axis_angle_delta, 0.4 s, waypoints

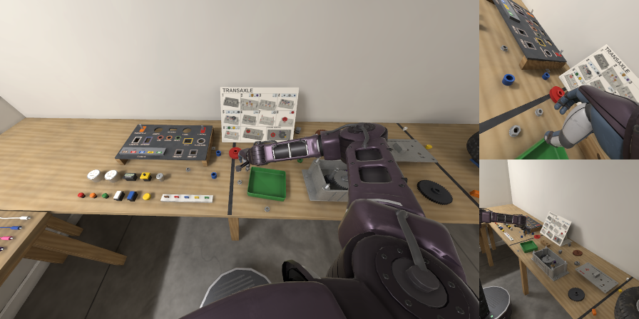R 529 -200 109, 4 -2 -100, 100 4 4, 39, tips 13 13 104, 20 65 105, 5 65 105, -8 34 56, -18 33 50. Base. Head -20 50. Camera 123 -30 671, 60 -22 -77, -34 -94 0

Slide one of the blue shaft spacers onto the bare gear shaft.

position: 5.8 13.9 -4.2; rotation: 0.04 0.12 0.99 21.4; gripper: 3.9; thumb: 0.0 0.0 0.0; index: 0.0 0.0 0.0; middle: 0.0 0.0 0.0; ring: 0.0 0.0 0.0; little: 0.0 0.0 -0.1
base: 0.0 0.0 0.0
